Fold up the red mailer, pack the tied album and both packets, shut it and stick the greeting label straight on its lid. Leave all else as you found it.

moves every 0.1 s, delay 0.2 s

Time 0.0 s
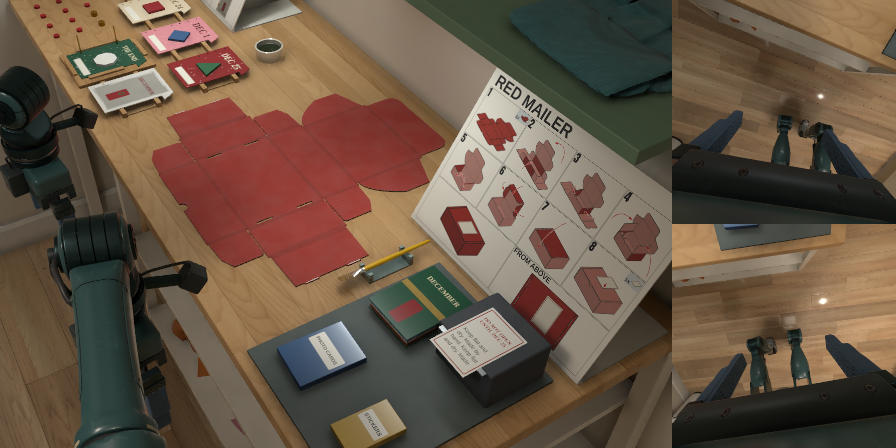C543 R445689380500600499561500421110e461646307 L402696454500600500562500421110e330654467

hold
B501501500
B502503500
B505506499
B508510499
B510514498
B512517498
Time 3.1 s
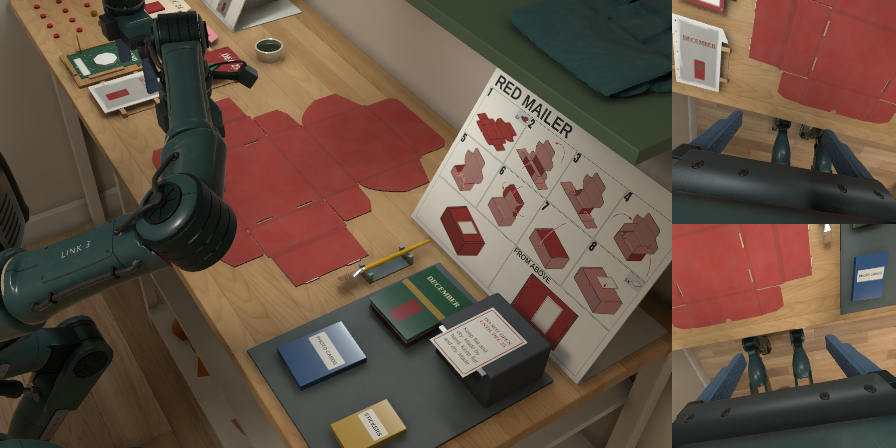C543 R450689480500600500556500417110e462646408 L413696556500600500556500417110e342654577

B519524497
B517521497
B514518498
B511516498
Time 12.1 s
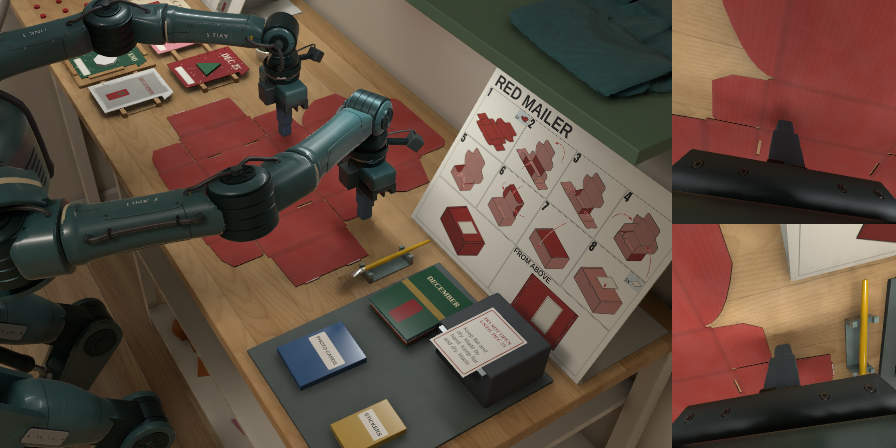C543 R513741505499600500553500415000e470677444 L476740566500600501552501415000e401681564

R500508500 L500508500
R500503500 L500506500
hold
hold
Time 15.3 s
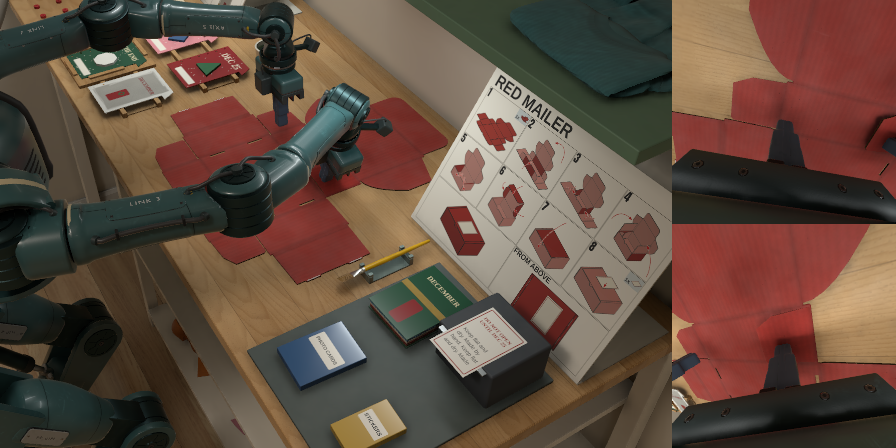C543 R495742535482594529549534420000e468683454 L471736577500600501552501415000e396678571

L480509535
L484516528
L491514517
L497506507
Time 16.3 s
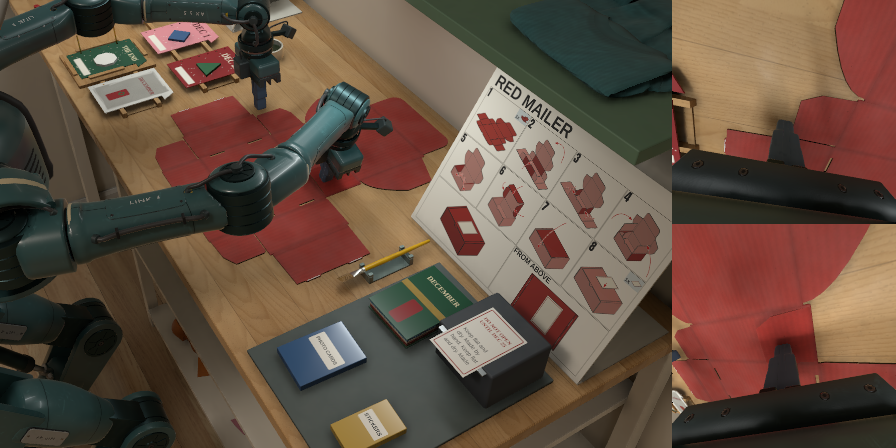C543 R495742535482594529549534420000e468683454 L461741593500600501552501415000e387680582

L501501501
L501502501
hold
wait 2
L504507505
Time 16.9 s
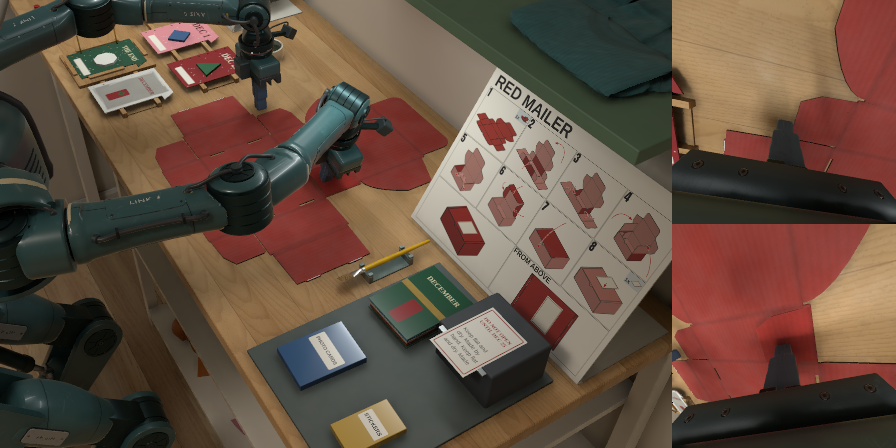C543 R495742535482594529549534420000e468683454 L461741593500600501552501415000e387680582

L506512508500501500500
L505510506
L503505501
L505505495
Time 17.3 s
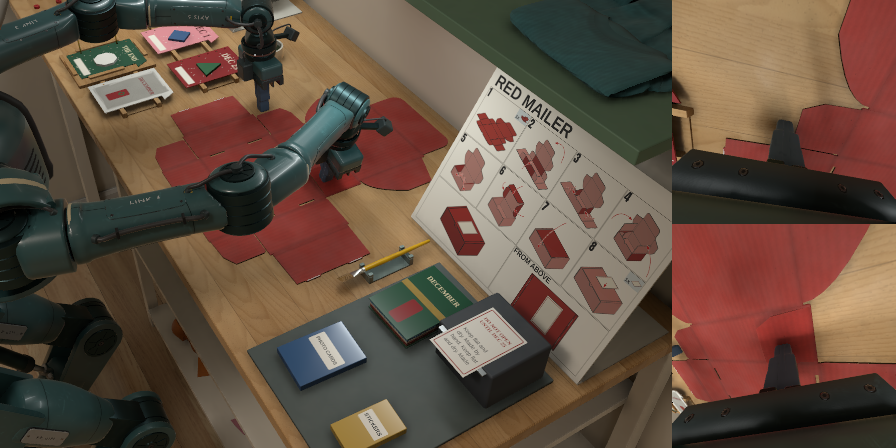C543 R495741535482594529549534420000e468683454 L462743594500600500552501414000e390682579

L508503490499500499500
L508499489497500498500
L505493494494500497500
L504487494489501494500
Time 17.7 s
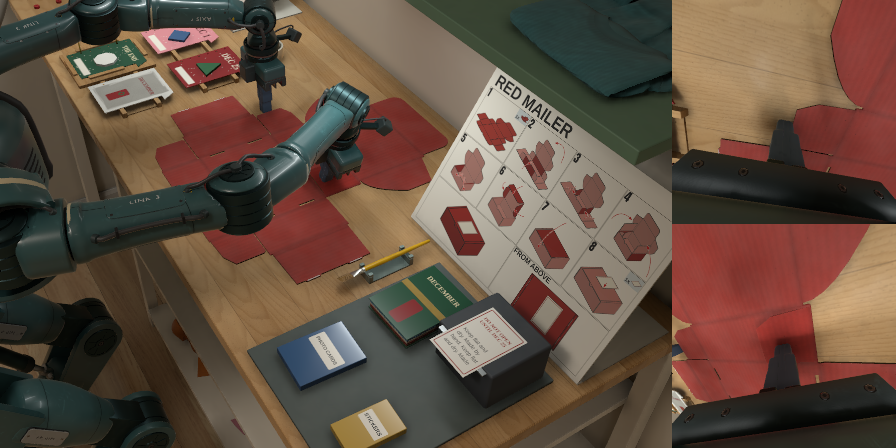C543 R495742535482594529549534420000e468683454 L464743593501600500552500415000e390682579

R499506501 L505484492486501492500
L506485490485501491500
L507486487484501491500
L509489484484500491500
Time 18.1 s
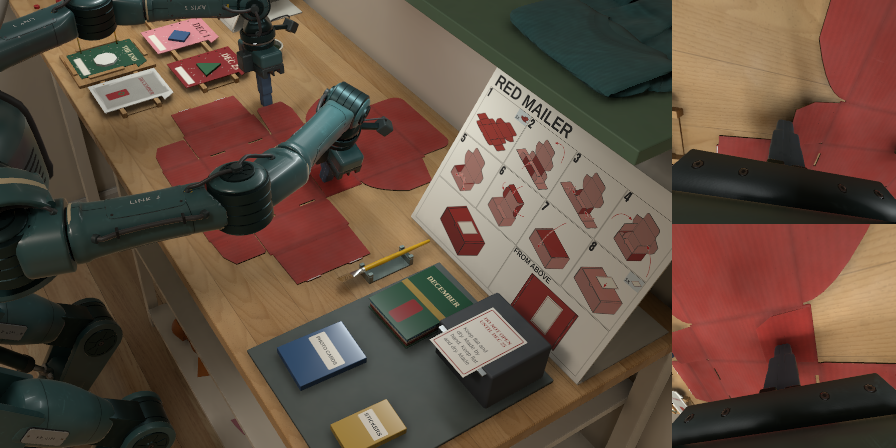C543 R495742535482594529549534420000e468683454 L465737592510598484551481416000e386682583

L511492481484500491500
L513495477484501491500
L511495481485500492500
L511495481489500494500
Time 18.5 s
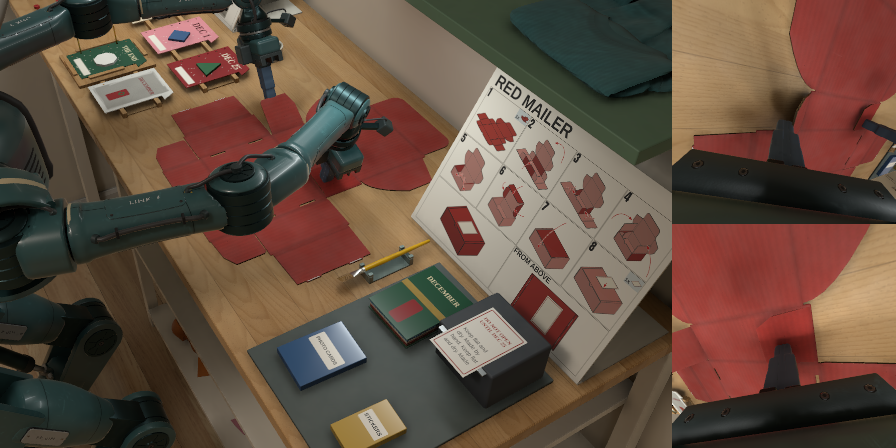C543 R495742535482594529549534420000e468683454 L469733585523590463546457423000e384684585

L512497480494500497500
L514498477500500500500
L513502478506500503500
L513508479509500505500
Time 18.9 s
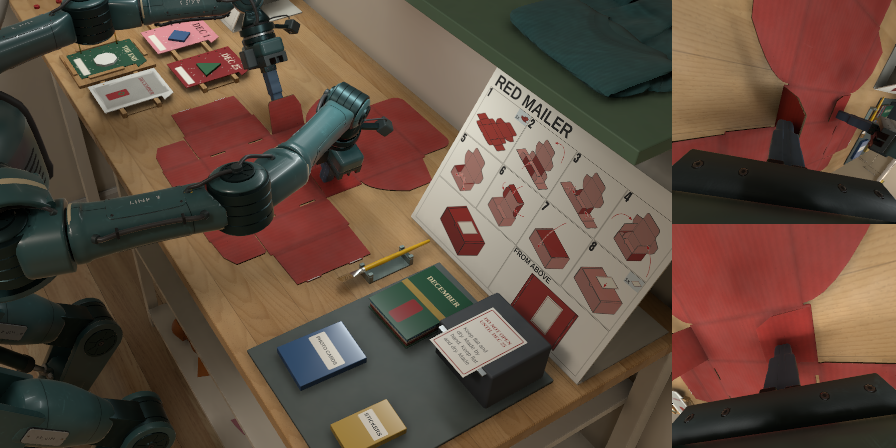C543 R495742535483594529549534420000e468683454 L474732577527585455544448427000e386686583

L512514480510500506500
L510519484509500506500
L508521488508500505500
L505520493
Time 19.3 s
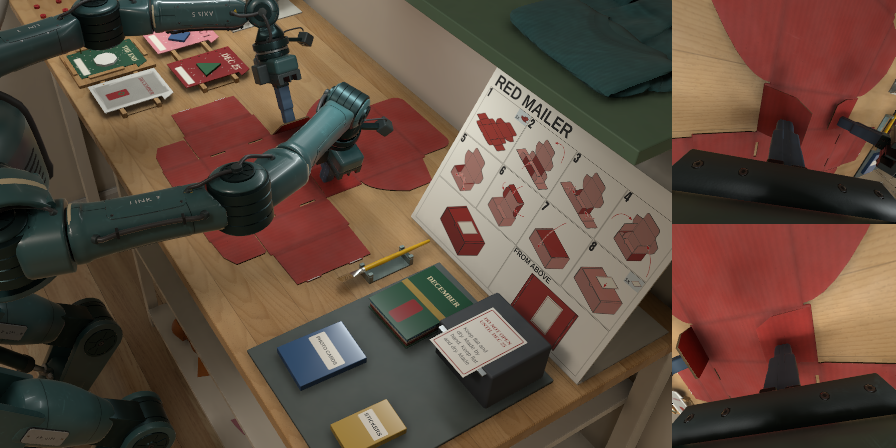C543 R495742535482594529549534420000e468683454 L479736568520592467548461421000e394685575

L503516496
R499507501 L501511499500500500500
R497508501 L500509499
R490508499 L492509497
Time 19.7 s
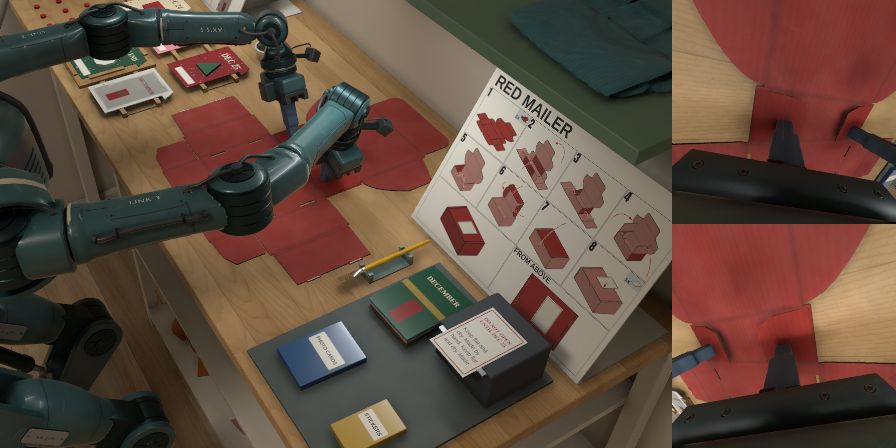C543 R495742535483594529549534420000e468683454 L480741566518594471548466420000e396686571

R481508496 L483508495
R475508494 L477508493
R478505494 L478506493500500502500e480496522
R489490496498500500500 L485491497501500503500
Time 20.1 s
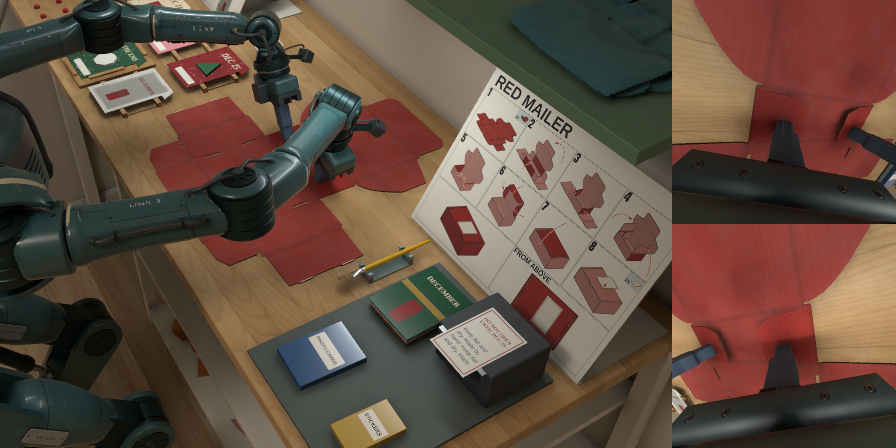C543 R490741533483594530549534420000e470682448 L475741565519594471548466419000e390686579

R502473497496500499500 L491474504503501504500
R511461490493500496500 L492461514507501504500
R514462479490500494500 L487461522511500506500
R520471465488501493500e499474492 L480471534512500507500
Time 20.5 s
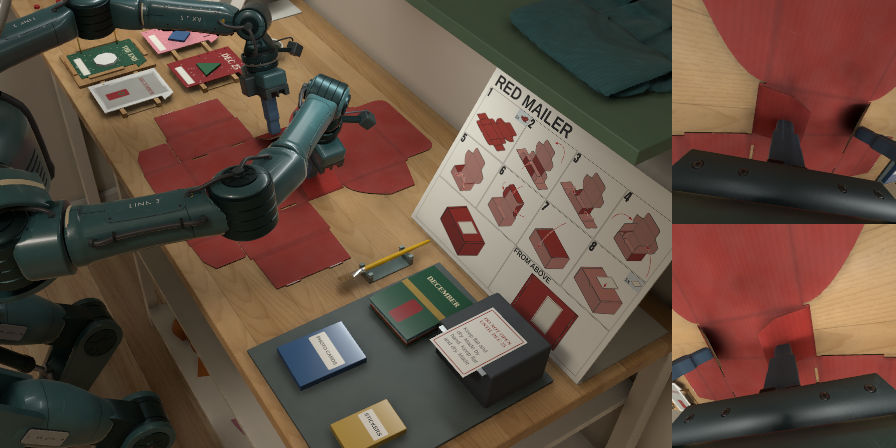C543 R489732531486596524550528418000e469676447 L470732566515596476549472417000e387679582

R522482455488500494500e500478483 L474482539511500507500
R506495454492500496500e502487467 L466494518508500505500
R486505458495500498500 L461501489505500503500
R475509459497500499500 L460505473503500502500
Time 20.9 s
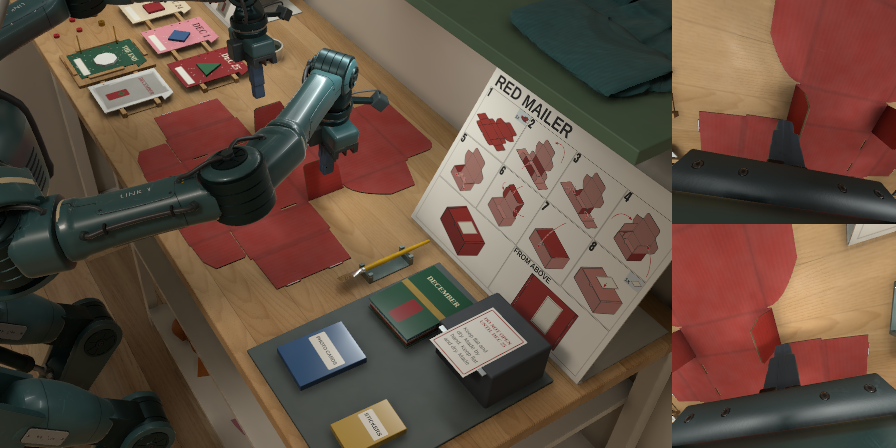C543 R496724514495599509551511415000e470668440 L459724578506599491551489415000e381671586

R473509460498500499500 L461506469502500502500
R472510460498500499500 L464509466502500502500
R471510462498500499500 L468511463
R467512467498500499500 L470512461501500501500
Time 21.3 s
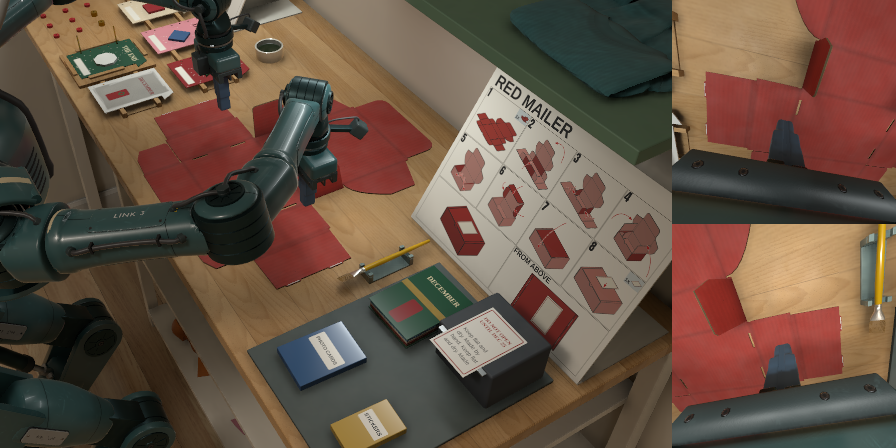C543 R485728497497600506552506415000e469668420 L443726565504600495551494414000e371669593

R463513472498500500500 L471513462502500502500e499497500
R460514475497500500500 L471512462502500502500e503495497
R460515477497500499500e494501482 L472514462502500502500
R465521481 L476522469
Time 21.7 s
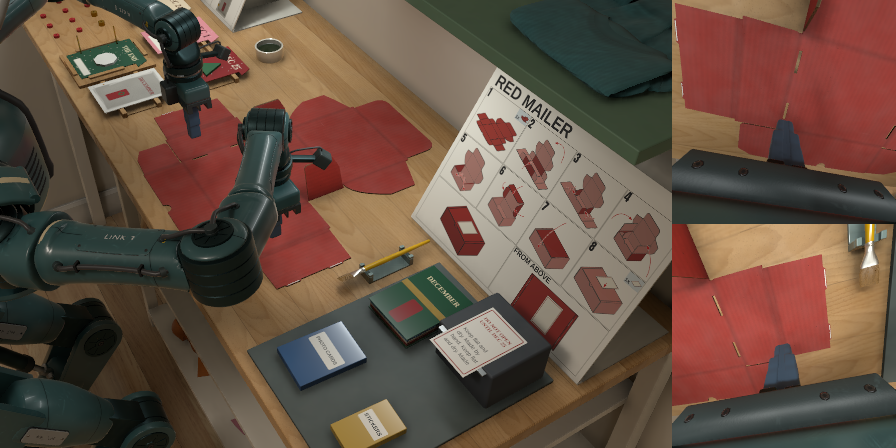C543 R470733484499600503552503414000e467669407 L431731549502600498551498414000e370668594

R473525485498500500500 L483528477501500501500
R484519491 L491521487501500501500
R494508496499500500500 L497509495
L499502499
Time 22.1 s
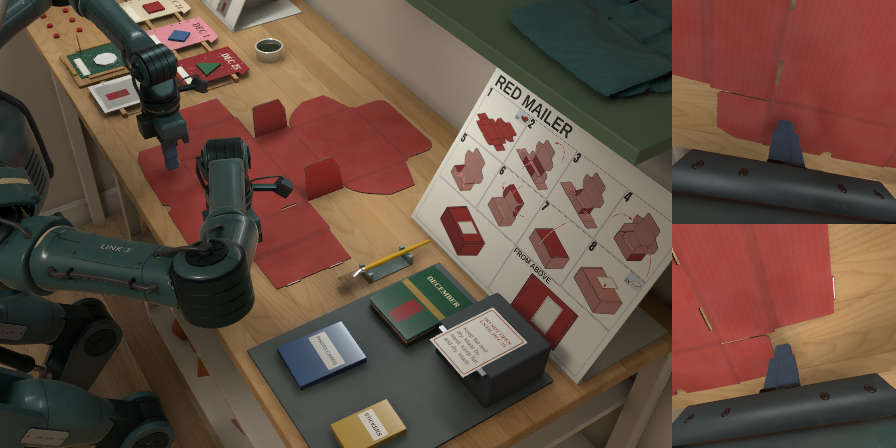C543 R459741477500600500552500414000e466672403 L424740538500600500552500414000e373671592

hold
hold
hold
hold
hold
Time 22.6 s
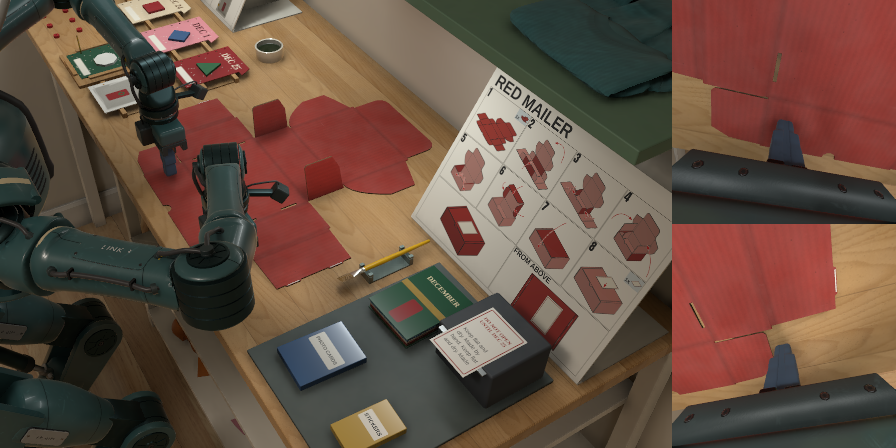C543 R459742477500600500551500414000e466672403 L424741538500600500551500414000e373671592

L500499500
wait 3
R500506500 L501507499
R501512500 L503514498
R501510500 L503512499
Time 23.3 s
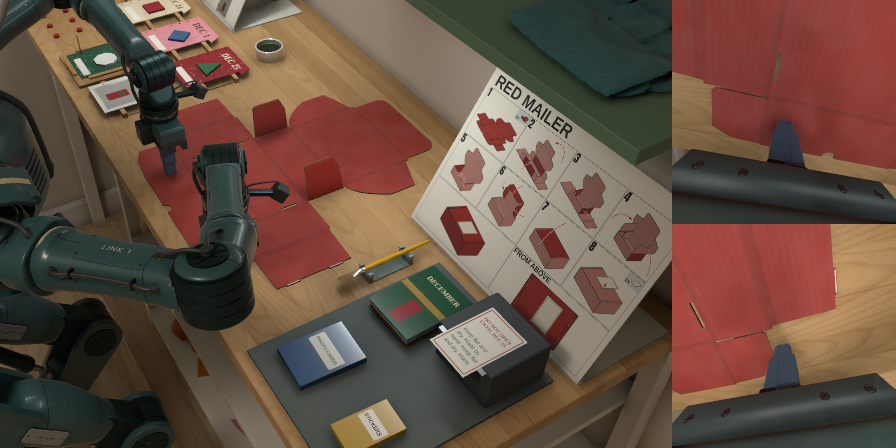C543 R459742477500600500551500414000e466672403 L424741538500600500551500414000e374671592

R500505501
R497505507
R494504512
R494500512503500502500
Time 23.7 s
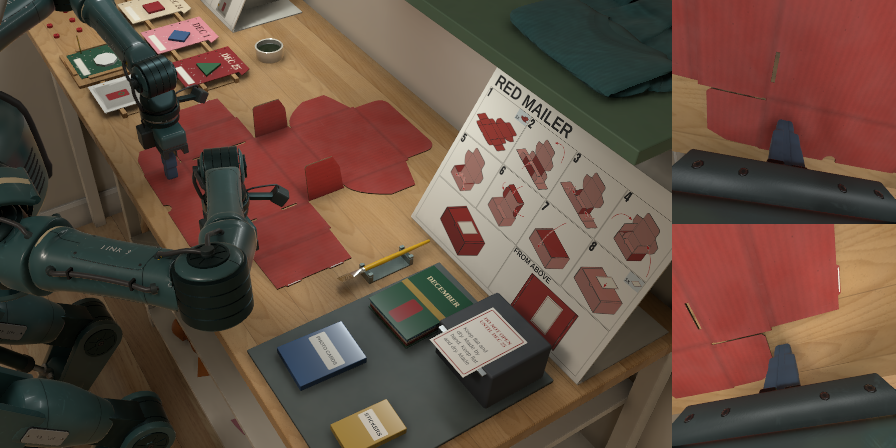C543 R459744477500600500551500414000e466673405 L424743538500600501551501414000e374672591

R496494507507500504500 L502507500499500500500
R497488506512499506500
R496484508514499508500
R495484510516500509500
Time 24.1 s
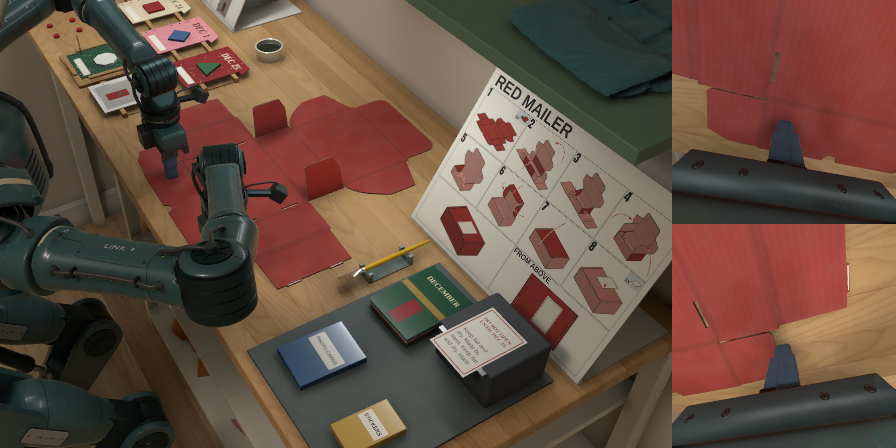C543 R457742479497600504551505414000e465673402 L424743538500600501551501414000e374672591

R493486513516500509500
R491489516516500509500e492503484
R489492519516499509500
R487495522517499510500
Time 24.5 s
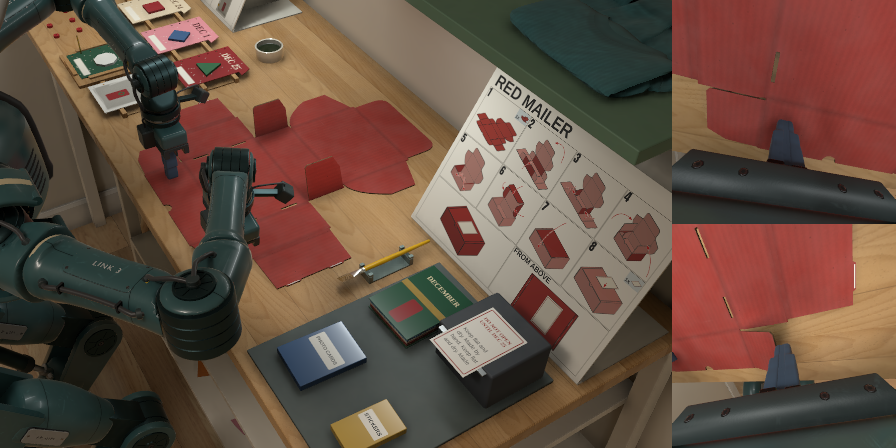C543 R456736481486596524549527418000e461675393 L424743538500600501552501414000e374672591

R489495520515500509500
R490494519511501506500 L501507499
R489496521506500503500
R488499523500500500500
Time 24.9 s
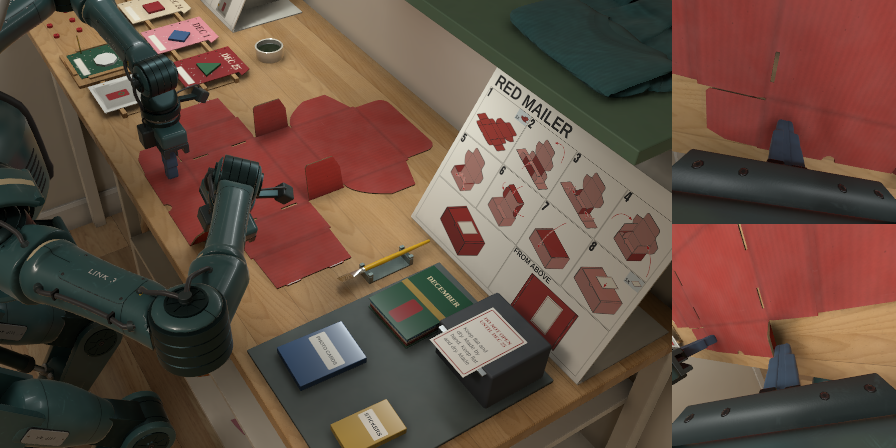C543 R451733489474586543545551426000e461678391 L424743538500600501552501414000e374672592

R488502523495500497500
R488507522491500495500
R489513520490500495500
R491518516491500495500e511490540
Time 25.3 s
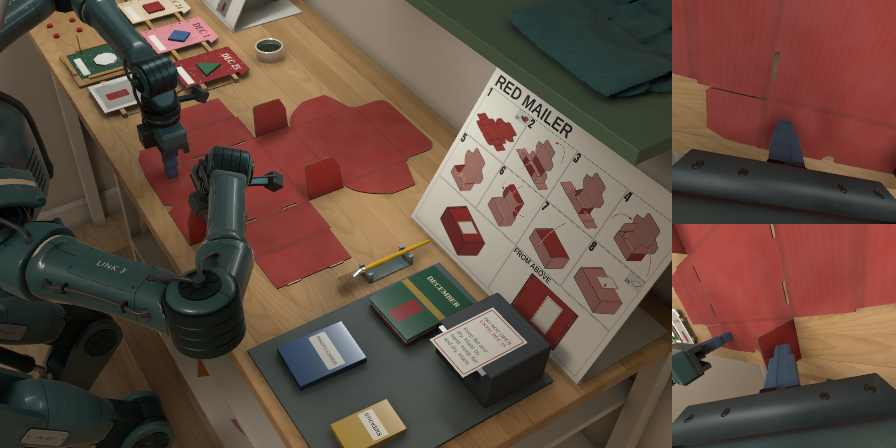C543 R446733499475588541545548425000e466675404 L424743538500600501552501414000e374672591

R494520512492500495500 L500505500
R496518508 L497492505
R498515505 L492480513
R499509502500500500500 L486480525
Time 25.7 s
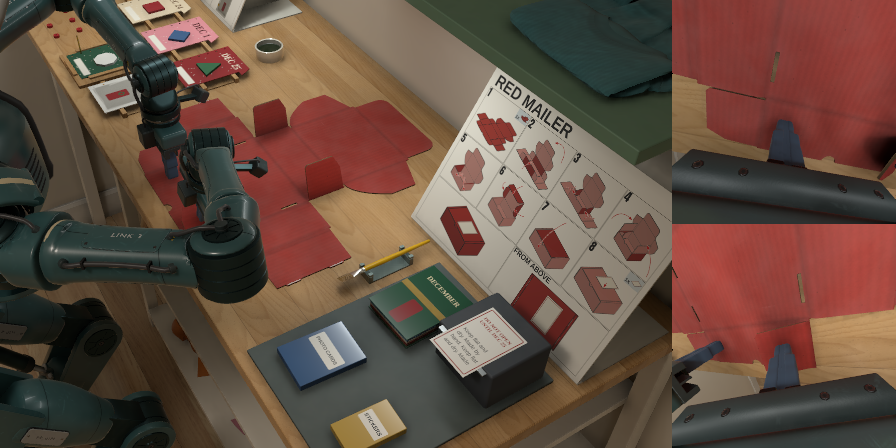C543 R442740505482594530549535420000e470673418 L424743538500600500552500414000e373672592

L480491535
L478499540e458500519
L478502540e458501516
L481509535e463505513
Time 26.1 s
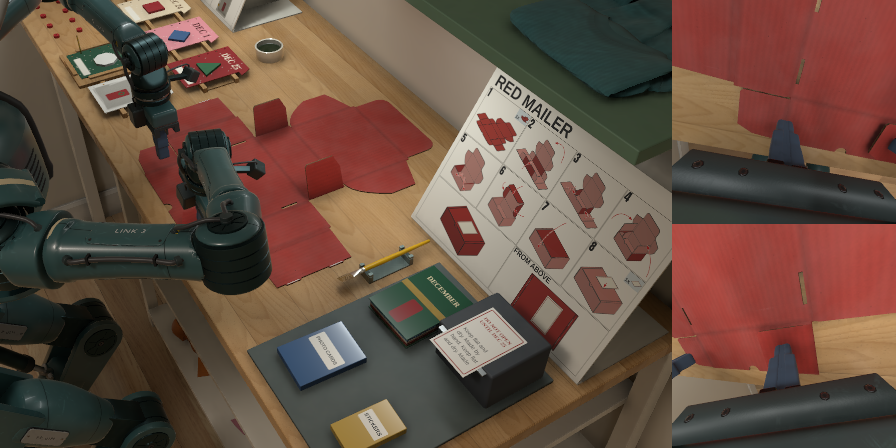C543 R442741505483594530549534420000e470673418 L417736550500600500552500414000e358670599

L484516528
L491513516
L497506507
hold
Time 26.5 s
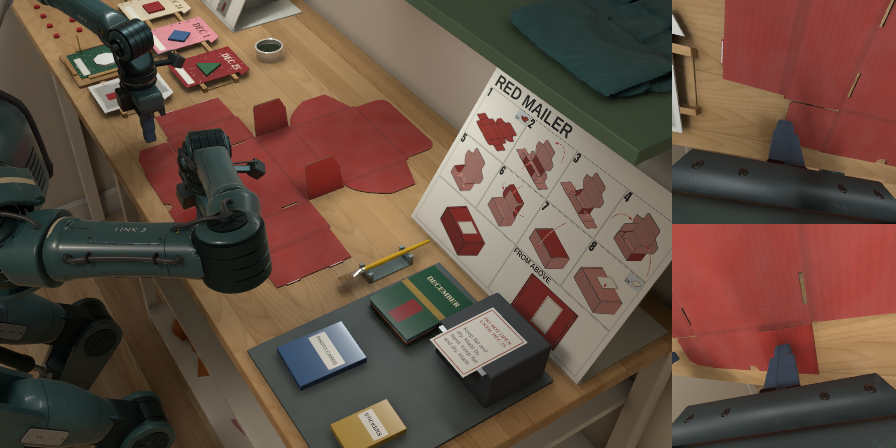C543 R442741505483594530549534420000e470673418 L409741563500600500552500414000e346673603

hold
hold
L500507503
L500512505
L500510504
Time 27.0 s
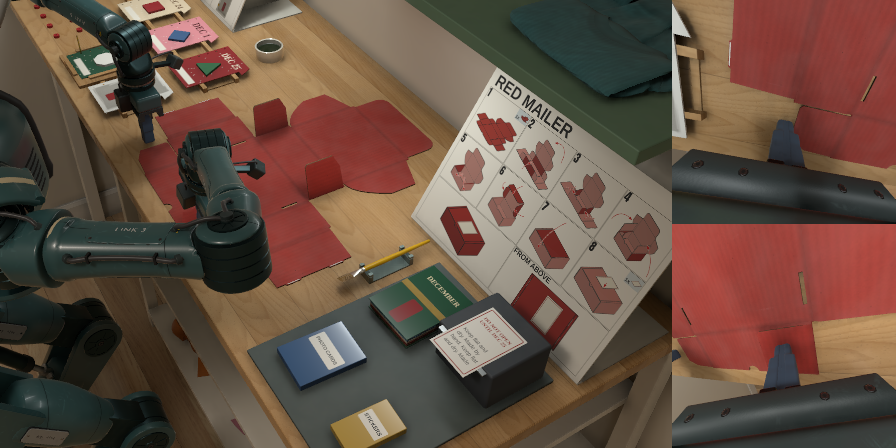C543 R442741505483594530549534420000e470673418 L409741564500600500551500414000e346673603

L501504501
L504504496
L507503490499500500500
L508499490497500498500
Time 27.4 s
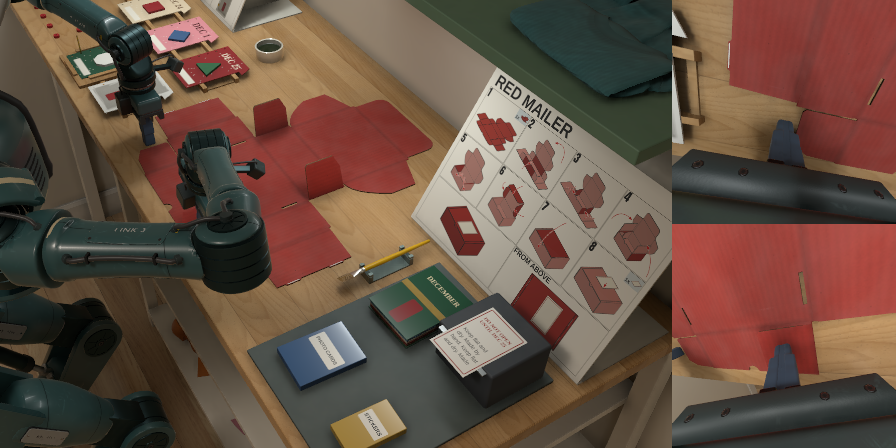C543 R442741505483594530549534420000e470673418 L408743565500600500551500414000e346674603

L505493494494500497500
L504487495490500494500
L505484493486500492500
L506484491484500491500
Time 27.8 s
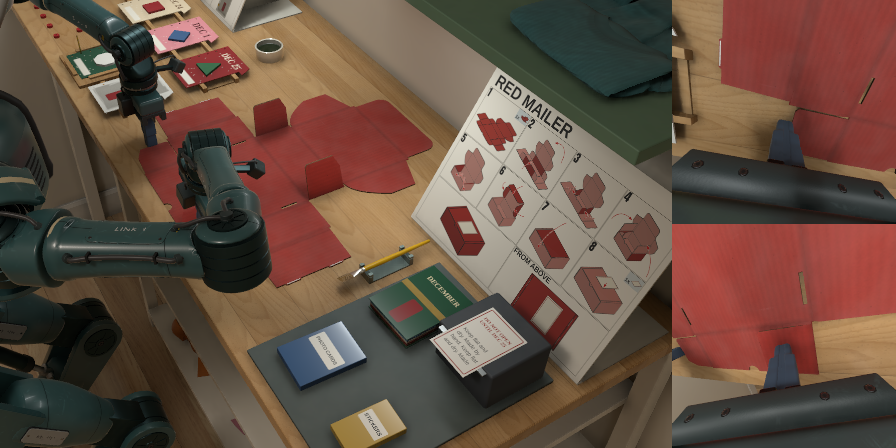C543 R442741506483594529549534420000e470673418 L410742563503600496552495415000e344675603

L507486488484500490500
L509489485484501490500
L511492481484501491500
L512495480484500492500
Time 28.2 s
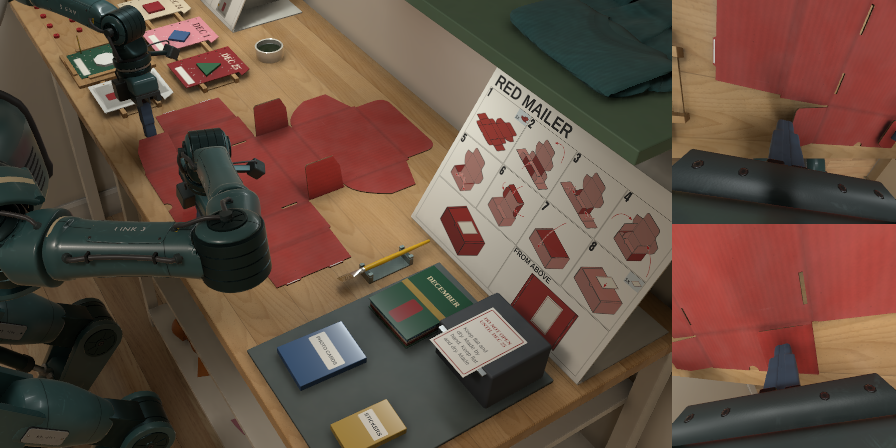C543 R442741506483594529549534419000e470673418 L411735561515596476550472418000e334677605

R499507500 L511494481485500492500e495505500
L511495481489500493500
L512496480494500496500
L513499478500500500500
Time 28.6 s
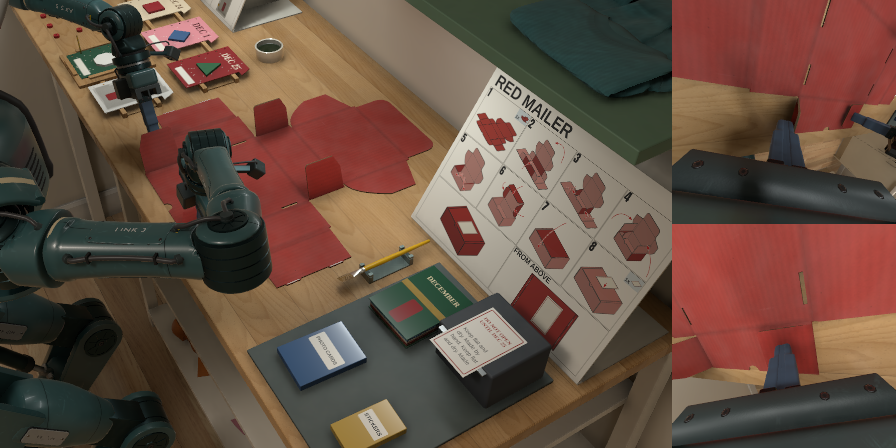C543 R442741506483594530549534420000e470673418 L416732552526586457544449426000e333679605

L514502478506500504500
L513508479509500505500
L512513481510500506500
L509518485509500506500
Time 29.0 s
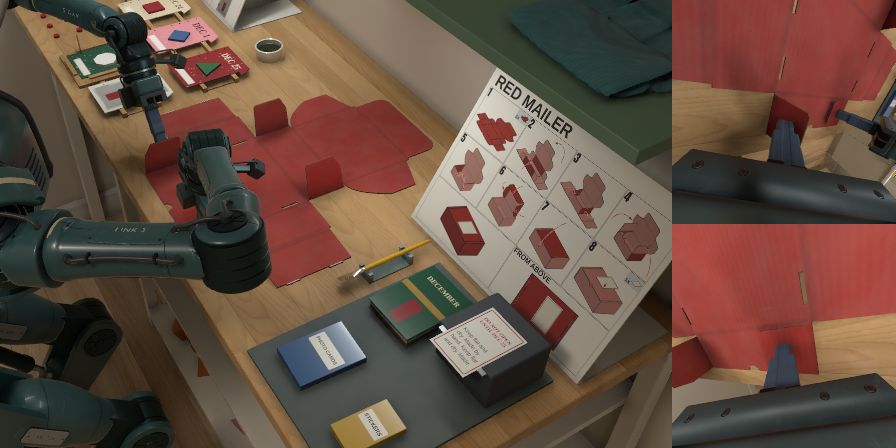C543 R442741506483594530549534420000e470673418 L422732543525588459545452425000e346677603

L507520488508500505500
L505519492
L503516496502500501500e511502496
L502509498e505500498
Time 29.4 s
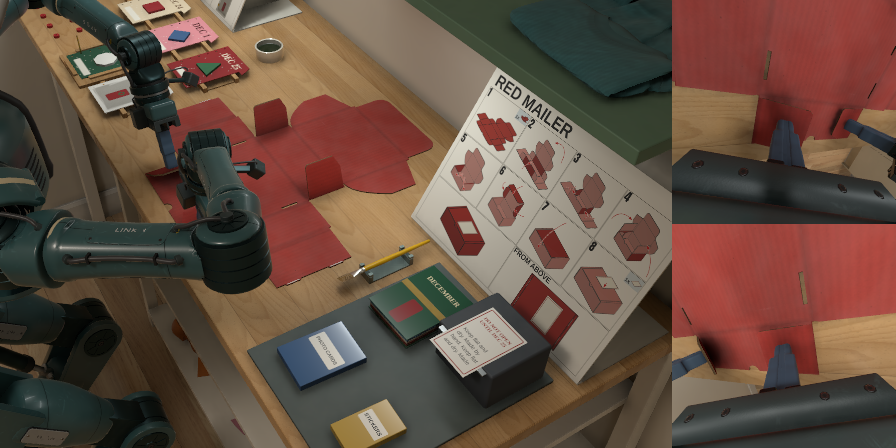C543 R442741506483594530549534420000e470673418 L425739537518594470548465419000e358677600

L501506499
L501506499499500500500
R499504500 L501503500
R501490499498500500500 L499489502501500501500
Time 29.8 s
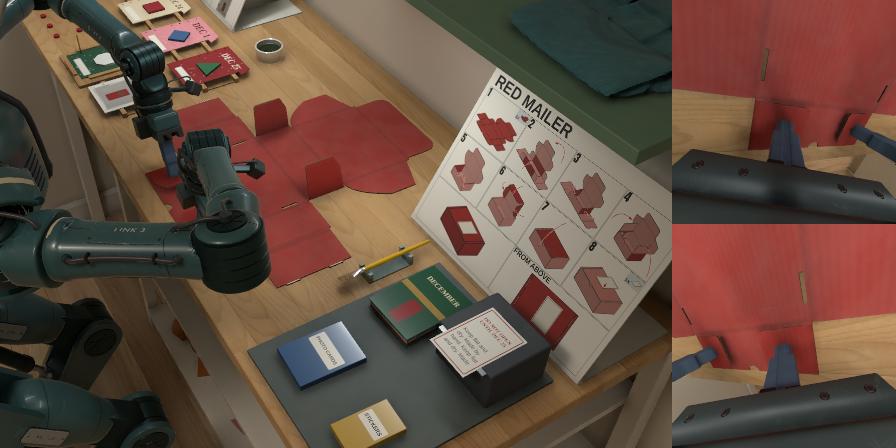C543 R442741506483594530549534420000e470673418 L426741537518594472548467419000e359676600

R503473496496500499500 L497473506503500502500
R508462488493500496500 L493462513507500504500
R512463478490500494500 L487463522511500506500
R520472466488500493500e492480484 L480472535512500507500e484477500
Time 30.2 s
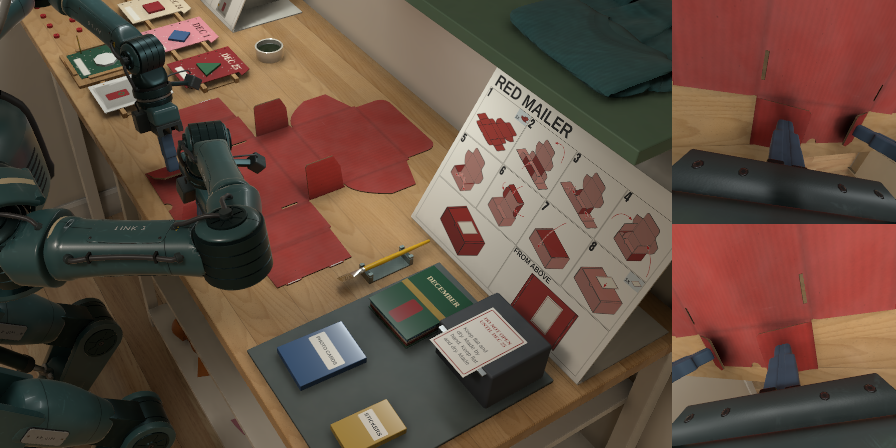C543 R443734504485595526549530418000e469668418 L425734538516595474549470418000e358671599

R525481461488500493540e491486479 L474482540512500507500e476484504
R527488483491500495540e497491496 L471494521509500505500e481492504
R526493513495500498540e503494520 L471504496505500503500e490496502
R523497531497500499540e506495535 L471508483503500503500
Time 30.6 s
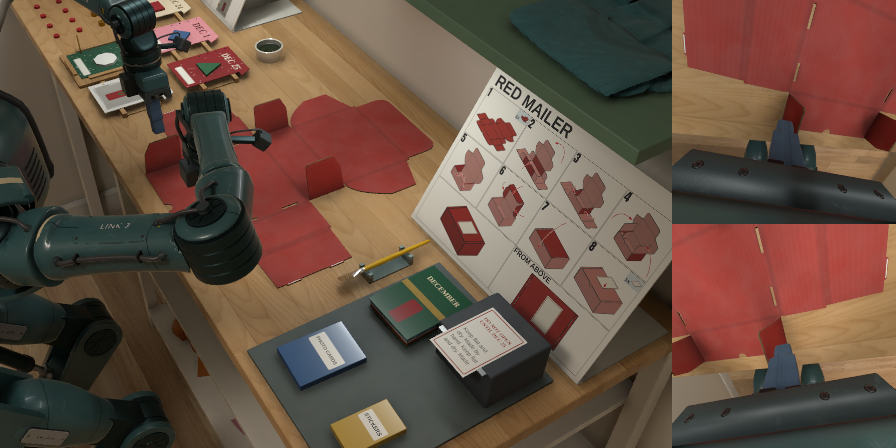C543 R452723491495599510551512415007e466662412 L416723552506599491552489415000e350664600

R519500535498500499540e505497539 L472509481503500502500
R512505537498500498540e504499540 L478512480503500502500
R505510538498500498540e502500543 L488518479503500502500
R501513539498500498540 L503523481503500502500
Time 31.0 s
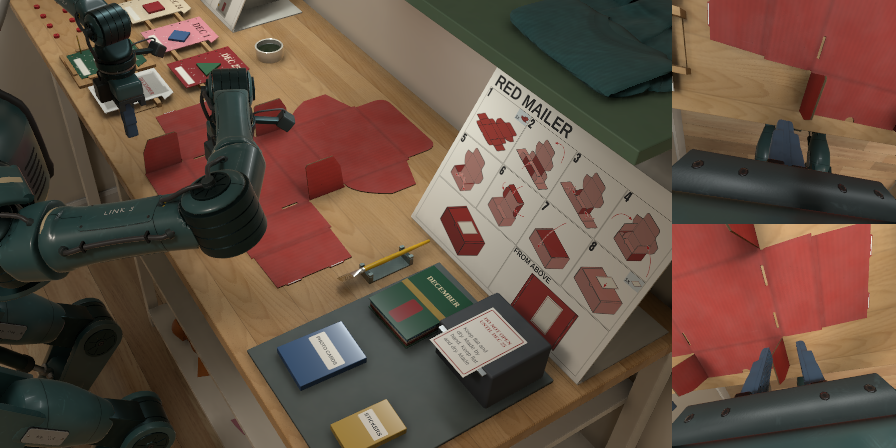C543 R460722504496600506551507414043e468660428 L404726545503600496552495415000e350663600

R500514538499500498533 L513523485503500502500
R499518535499500499500 L511515492
R499521531498500499500 L505506497
R499528522498500498500
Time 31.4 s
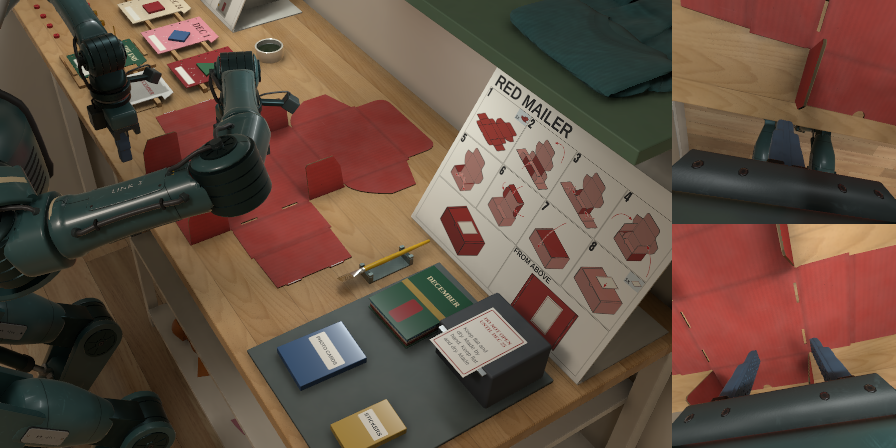C543 R461728520498600503551503414079e467662446 L406735537500600500552500415000e362664596

R500532512 L500500500
R501523504500500499500
R501509501
R500502500500500500500
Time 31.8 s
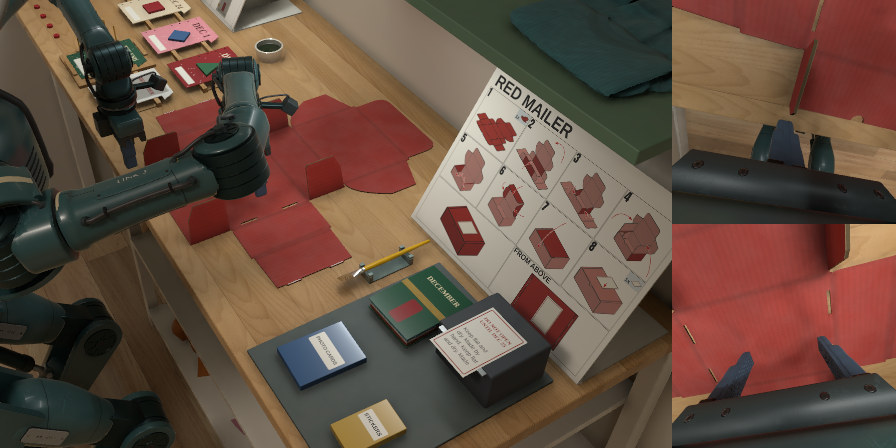C543 R460739528500600500551500414090e467668454 L406736537500600500552500415000e363664596

hold
hold
hold
R499505500 L503500501
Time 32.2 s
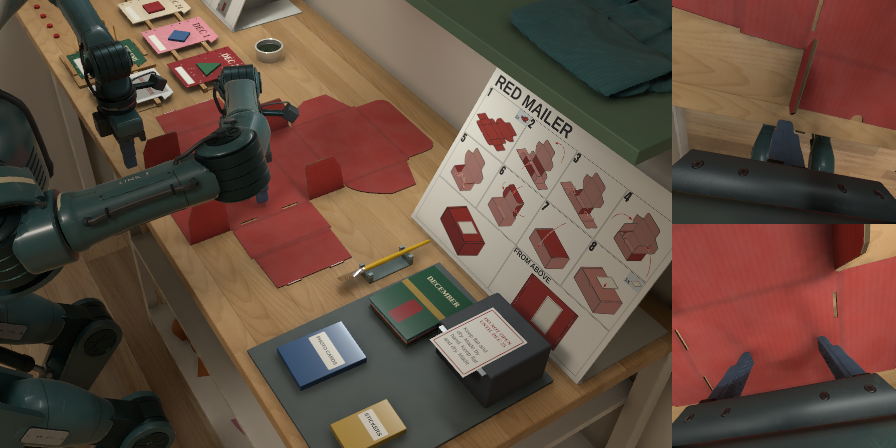C543 R460740528500600500551500414090e467668454 L406736537500600500552500415000e362664596

R499510500 L506500502500501500500
R500513501
R500511501 L502500501
R500510501 L505499502
L509498505
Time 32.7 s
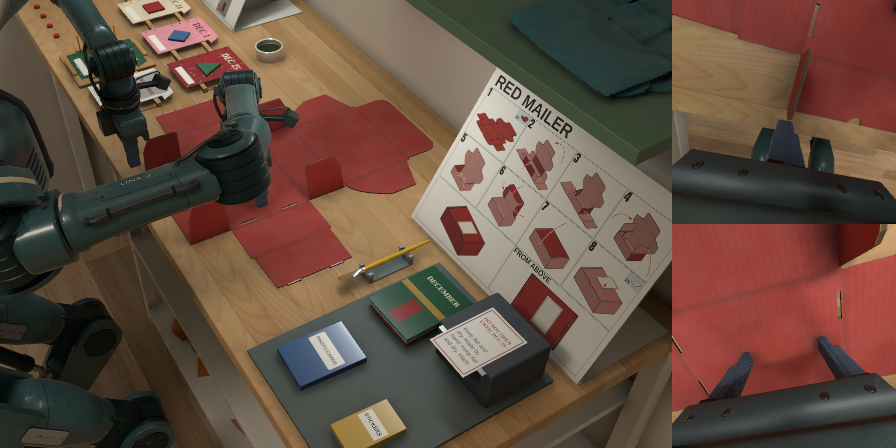C543 R460743528500600500551500414090e467670455 L407735538500600500551500414000e363665596

L510493506
L509487506
L511484506
L513484508
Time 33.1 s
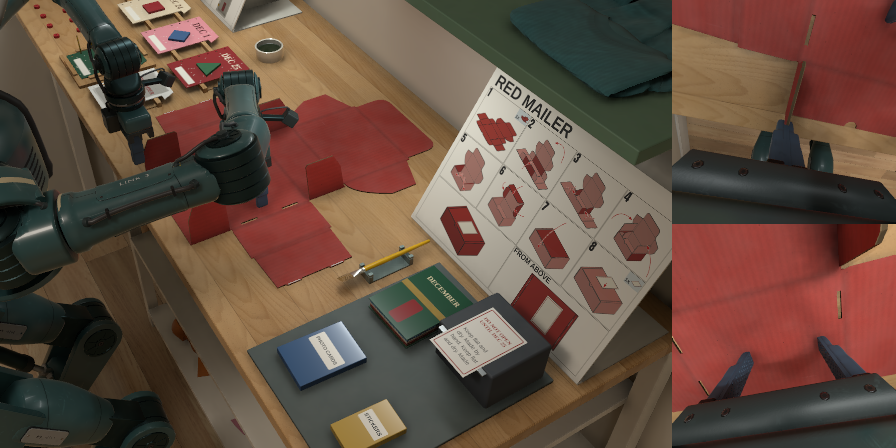C543 R460743528500600500551500414090e467670455 L410733539500600500551500414000e363664596

L516485509
L518486510
L520488512
L522491512
